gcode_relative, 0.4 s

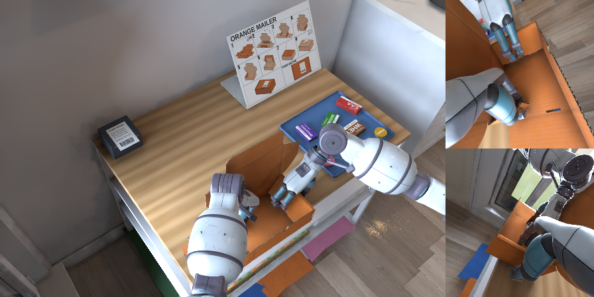R 672 -119 844, 2 5 -100, 8 100 5, 64, tips 21 17 153, 29 96 155, 6 107 154. L 717 73 821, -6 30 -95, -22 92 31, 0, tips 23 -41 153, 30 -60 153, 6 -59 151. Base. Camera 275 486 1996, 48 -37 -79, -60 -80 1

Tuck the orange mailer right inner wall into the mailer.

T1 G91 G1 X0.0 Y0.0 Z0.0 A0.0 B0.0 C0.0 S53.0
T1 M100 (thumb) 0.1 3.1 0.3
T1 M100 (index) 0.0 -3.8 0.8
T1 M100 (middle) 0.0 -2.6 0.0
T2 G91 G1 X0.0 Y0.0 Z0.0 A0.0 B0.0 C0.0 S0.2
